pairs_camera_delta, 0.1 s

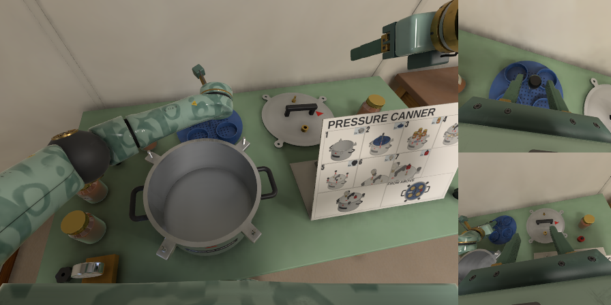R 272 -191 401, -18 -20 96, 97 -20 14, 60. L -71 -163 695, -20 -22 96, 96 -22 15, 47. Base. Head 0 56. Camera 618, 0 -56 -83

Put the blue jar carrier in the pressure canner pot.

R: position x=+0 y=+0 z=+0 | L: position x=-5 y=-4 z=+25 rotation rx=+0.5 ry=+0.4 rz=-0.2 grip=-7 | base forward=+0 left=+0 turn_left=+0.0 | head pan=+0.0 tilt=+0.1
